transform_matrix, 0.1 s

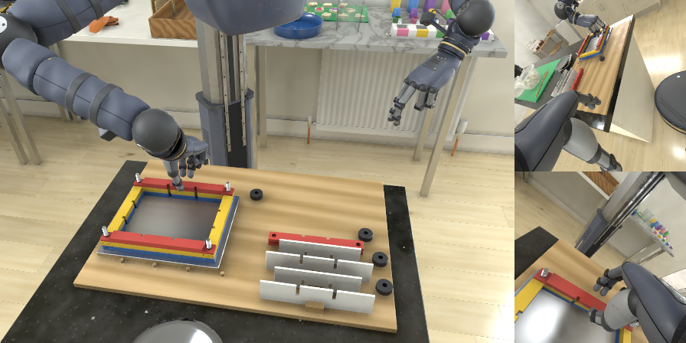R 269 -326 74, -2 2 -100, -69 72 3, 28, tips 15 25 124, 24 68 126, 7 68 125, -10 40 63, -21 38 59. L 440 180 147, 0 0 -100, 5 100 0, 96, tips 15 12 123, 24 -105 124, 6 -106 125, -10 -40 67, -21 -39 60. Base. Camera 930 -574 635, -65 43 -62, 56 83 -2
right matrix: -0.719 -0.695 -0.023 0.269 -0.695 0.719 0.017 -0.326 0.005 0.028 -1.000 0.074; gripper: 0.028; thumb: 0.015 0.025 0.124; index: 0.024 0.068 0.126; middle: 0.007 0.068 0.125; ring: -0.010 0.040 0.063; little: -0.021 0.038 0.059
left matrix: -0.999 0.053 -0.002 0.440 0.053 0.999 0.002 0.180 0.002 0.002 -1.000 0.147; gripper: 0.096; thumb: 0.015 0.012 0.123; index: 0.024 -0.105 0.124; middle: 0.006 -0.106 0.125; ring: -0.010 -0.040 0.067; little: -0.021 -0.039 0.060
base: 0.000 0.000 0.000

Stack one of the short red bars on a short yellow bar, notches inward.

right matrix: -0.720 -0.694 -0.023 0.284 -0.694 0.719 0.016 -0.318 0.005 0.027 -1.000 0.093; gripper: 0.027; index: 0.025 0.069 0.126; ring: -0.010 0.040 0.065; little: -0.021 0.039 0.058
left index: 0.024 -0.106 0.124; middle: 0.005 -0.106 0.125
